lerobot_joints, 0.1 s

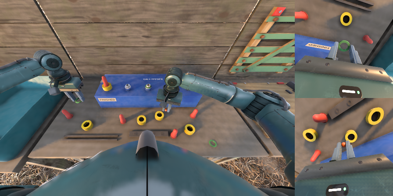R joints 66 32 -75 105 71 -97 84, 422 -103 117, -1 0 -100, 25 97 0, 15. L joints 75 67 -75 101 84 -92 34, 448 359 174, 0 1 -100, 0 100 1, 35. Torso joints 428. Base. Head 0 48. Camera 108 0 554, 67 0 -74, 0 -100 0
{"right_j1.pos": 65.8, "right_j2.pos": 31.9, "right_j3.pos": -74.9, "right_j4.pos": 105.3, "right_j5.pos": 71.1, "right_j6.pos": -96.9, "right_j7.pos": 84.1, "right_grip.pos": 13, "left_j1.pos": 75.3, "left_j2.pos": 66.7, "left_j3.pos": -75.4, "left_j4.pos": 101.2, "left_j5.pos": 84.0, "left_j6.pos": -92.4, "left_j7.pos": 33.9, "left_grip.pos": 32, "t1.pos": 428.0, "forward.pos": 0.0, "left.pos": 0.0, "turn_left.pos": 0.0, "pan.pos": -0.1, "tilt.pos": 47.9}

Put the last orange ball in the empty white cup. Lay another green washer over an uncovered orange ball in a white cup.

{"right_j1.pos": 68.6, "right_j2.pos": 30.9, "right_j3.pos": -73.9, "right_j4.pos": 99.9, "right_j5.pos": 72.9, "right_j6.pos": -97.5, "right_j7.pos": 79.8, "right_grip.pos": 10, "left_j1.pos": 78.6, "left_j2.pos": 58.3, "left_j3.pos": -74.2, "left_j4.pos": 97.4, "left_j5.pos": 84.3, "left_j6.pos": -96.9, "left_j7.pos": 38.2, "left_grip.pos": 24, "t1.pos": 427.7, "forward.pos": 0.0, "left.pos": 0.0, "turn_left.pos": 0.0, "pan.pos": 0.0, "tilt.pos": 47.7}
